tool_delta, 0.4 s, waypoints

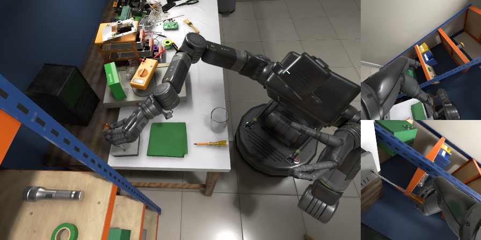R -273 582 306, -98 19 5, -4 10 -99, 15, tips 16 30 124, 21 59 125, 5 60 124, -13 59 121, -28 57 110. L 252 482 194, -98 -5 22, 22 -8 97, 96, tips 15 12 123, 21 -106 124, 4 -106 125, -13 -107 122, -28 -104 102. Camera 1530, -6 86 51, 100 7 0

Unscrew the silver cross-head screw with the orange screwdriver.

R499502500519501504485t503543478i498470484m500491496r501495498 L500500500
